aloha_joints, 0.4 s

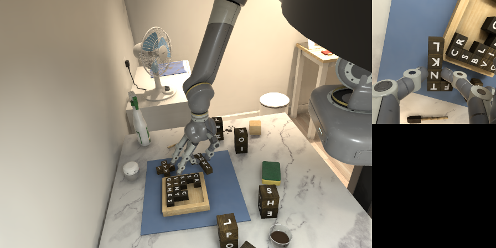R joints 33 45 31 121 -59 29 -3, 514 -35 97, 4 2 -100, 83 55 5, 20, tips 0 -22 176, 30 106 171, 0 21 179, -30 106 171. Torso joints 822. Camera 367 671 721, 22 -81 -54, -98 -18 -12
[0.568, 0.777, 0.537, 2.115, -1.024, 0.508, -0.046, 0.13, 0.000, -0.022, 0.176, 0.030, 0.106, 0.171, 0.000, 0.021, 0.179, -0.030, 0.106, 0.171, 0.822]

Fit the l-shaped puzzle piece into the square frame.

[0.289, 0.735, 0.385, 2.103, -0.862, 0.454, 0.689, 0.04, 0.000, -0.017, 0.175, 0.030, 0.106, 0.171, 0.000, 0.013, 0.176, -0.030, 0.106, 0.170, 0.821]
